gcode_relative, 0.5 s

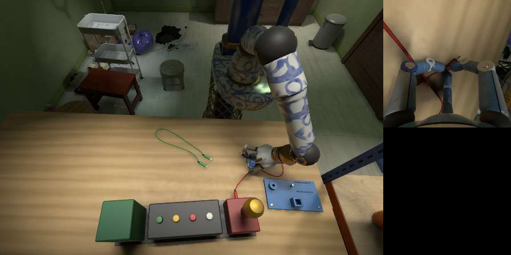R 448 -18 806, -32 -43 -84, -95 19 26, 13, tips 0 -14 132, 13 8 133, -13 9 132. Base. Camera 758 -252 1516, -55 0 -84, 0 100 -1

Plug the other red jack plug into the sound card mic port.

G91 G1 X0.4 Y-0.3 Z0.0 A0.1 B-0.1 C-0.3 S6.2
M100 (thumb) 0.0 2.3 0.0
M100 (index) -0.9 -0.8 -1.7
M100 (middle) 3.6 -2.4 -1.3
